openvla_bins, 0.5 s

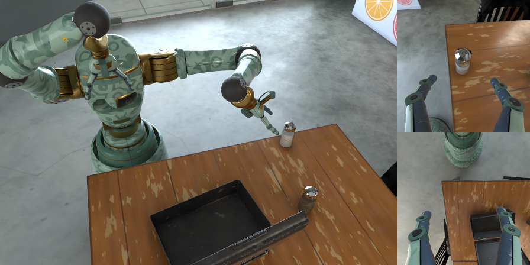R -202 -92 749, 0 69 72, 95 -23 22, 83, tips 0 -50 96, 0 49 97. L 212 -30 948, 70 47 53, 6 71 -70, 71, tips 0 41 97, 0 -41 97. Camera 1509, 0 -70 -72

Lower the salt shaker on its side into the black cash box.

128 128 128 128 128 128 255 128 128 128 128 128 128 137 133 136 129 128 127 201 128 124 128 128 131 128
